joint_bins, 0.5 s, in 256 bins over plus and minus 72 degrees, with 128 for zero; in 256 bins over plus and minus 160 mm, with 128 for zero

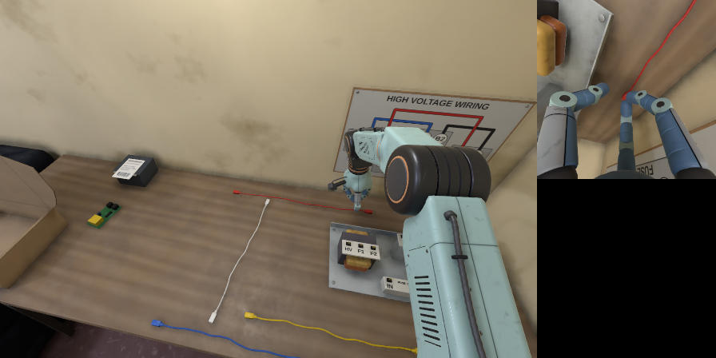R joints 1 52 63 -14 56 16, 639 -60 93, 3 -20 -98, 99 -15 6, 19, tips 0 -36 147, 7 4 147, -7 4 147. Torso joints 289. Base. Head 3 44. Camera 54 215 744, 72 4 -70, 5 -100 0

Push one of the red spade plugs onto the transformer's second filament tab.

128 128 128 128 128 128 33 128 128 128 128 128 128 128 128 128 128 122 91 128 128 128
